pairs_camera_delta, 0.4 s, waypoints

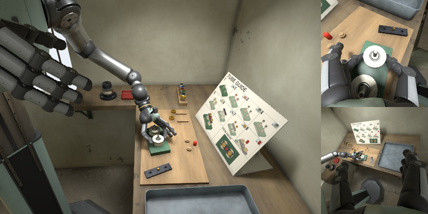R -147 -62 306, 64 27 72, 44 65 -63, 126, tips 0 -75 145, 23 74 147, 0 74 147, -23 74 147. L -13 146 927, 37 91 -18, -87 27 -42, 40, tips 0 30 144, 23 -78 145, 0 -28 146, -23 -79 145. Base. Camera 695, 3 -83 -56

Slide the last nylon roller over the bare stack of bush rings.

R: position x=+0 y=+0 z=+0 | L: position x=+0 y=-1 z=+0 rotation rx=+0.0 ry=+0.0 rz=+0.0 grip=-13 thumb thumb_x=+0 thumb_y=+1 thumb_z=+0 index index_x=+0 index_y=+0 index_z=+0 middle middle_x=+0 middle_y=-1 middle_z=+0 ring ring_x=+0 ring_y=-1 ring_z=+0 | base forward=+0 left=+0 turn_left=+0.0
